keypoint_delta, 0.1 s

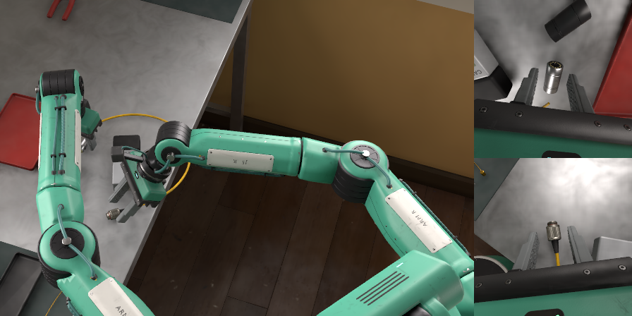R -198 1315 781, -57 79 -25, -40 0 92, 42. L -299 1320 958, 5 99 10, -92 0 40, 42. Camera 1345, 3 82 57, 100 -4 0

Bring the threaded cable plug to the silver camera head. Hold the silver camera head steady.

R498510499501501501501500501 L501507500499501500499501500
